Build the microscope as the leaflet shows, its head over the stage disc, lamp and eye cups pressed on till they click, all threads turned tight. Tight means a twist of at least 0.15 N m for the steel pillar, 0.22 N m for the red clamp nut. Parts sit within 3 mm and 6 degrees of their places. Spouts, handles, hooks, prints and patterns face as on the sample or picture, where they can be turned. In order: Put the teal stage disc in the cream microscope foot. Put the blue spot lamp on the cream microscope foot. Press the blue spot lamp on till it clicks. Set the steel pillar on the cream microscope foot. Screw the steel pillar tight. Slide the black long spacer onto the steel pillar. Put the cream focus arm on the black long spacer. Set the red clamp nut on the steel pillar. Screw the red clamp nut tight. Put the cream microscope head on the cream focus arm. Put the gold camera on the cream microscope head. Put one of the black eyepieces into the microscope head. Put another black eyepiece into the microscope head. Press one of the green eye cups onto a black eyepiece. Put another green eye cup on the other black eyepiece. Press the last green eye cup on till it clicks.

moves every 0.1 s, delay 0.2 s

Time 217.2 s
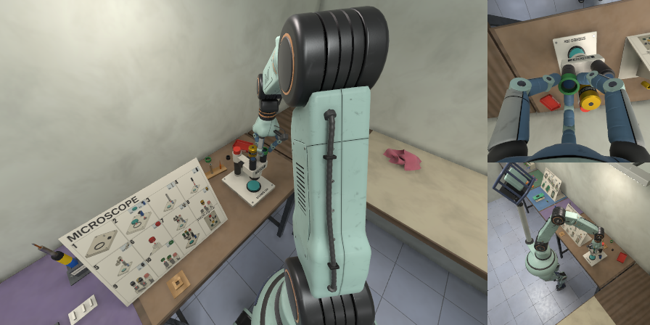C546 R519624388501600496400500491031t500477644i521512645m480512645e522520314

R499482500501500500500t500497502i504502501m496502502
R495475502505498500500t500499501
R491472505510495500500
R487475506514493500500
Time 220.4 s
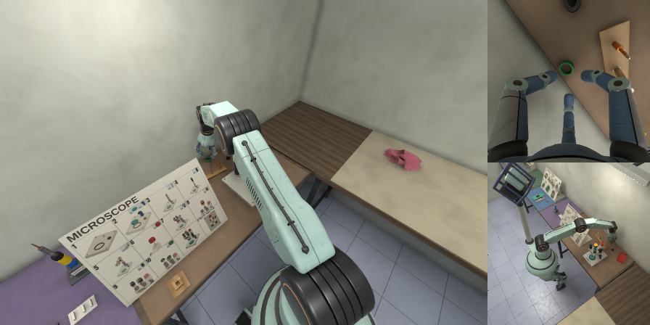C546 R452669431488599512473509404044t500470646i526515646m474515647e493577350

R500503500
R500500501500500500500
hold
hold
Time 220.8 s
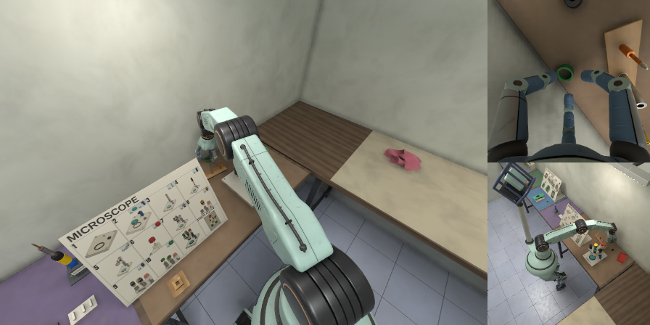C546 R452672431488598513473509404044t500470646i526515646m474515647e493578350

hold
R498504503
R497508506
R497513506
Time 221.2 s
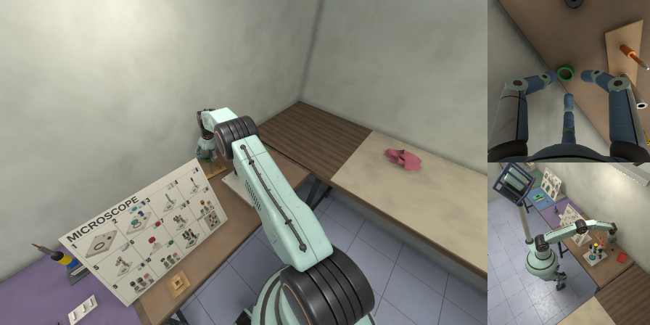C546 R452673432488598512473509404044t500470646i526515646m474515647e493580351

R497515504
R498514502
R499511501t500504500i496498500m503498500
R500505500500500500500
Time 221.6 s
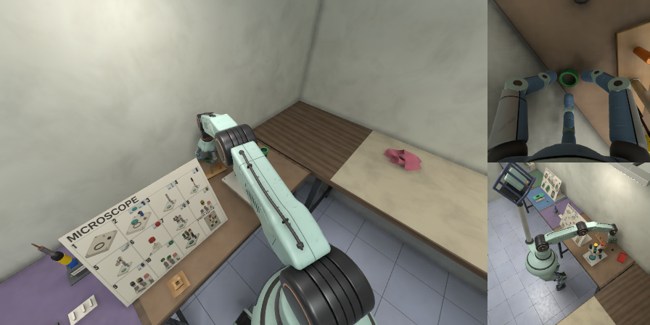C546 R451679434488598512473509404044t500470646i526515646m474515647e492588352

R501502499499500499500t500501500i499500500m501499500
R502500498498500498500t500504499i495498499m506497498
R503501497497500497500t500500501i501500500m501500500
R503502497497500497500t500503499i496498499m504498499
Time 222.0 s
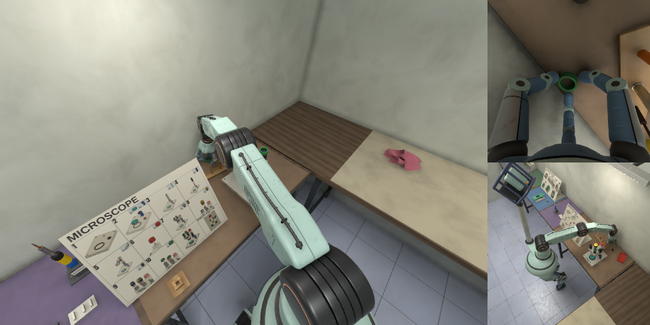C546 R451680433490599510474507404035t500475646i522513646m478513646e492590352

R503502496497500497500t500506498i493496497m507495497
R504501496497500497500t500504498i495497498m504497498
R504501497497500497500t500503499i498499500m503497499
R502501498498501498500t500503499
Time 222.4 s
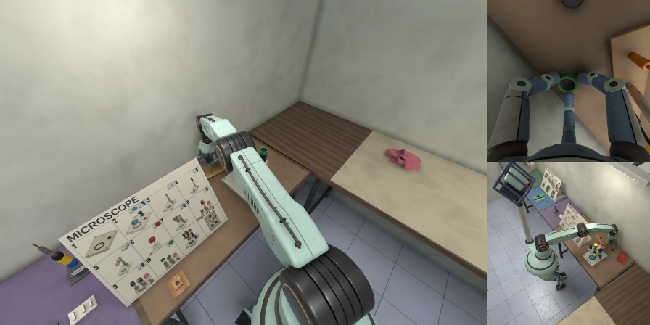C546 R453681432494600506474504404030t500476646i518511644m480513645e492593352

Rt500504499i498499500m504496499
Rt500505499i497498499m505495498
R500501500500499500500t500506498i496497498m506494497
Rt500507498i495497498m507493497
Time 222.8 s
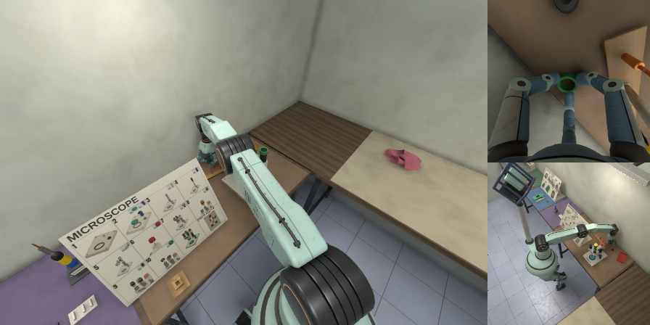C546 R453681431495600505473503404030t500476646i518511645m480512646e491595353

Rt500508497i494496497m508493496
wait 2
R500492500
R500481500500501500500
R501466499t500505498i498499499m504494498
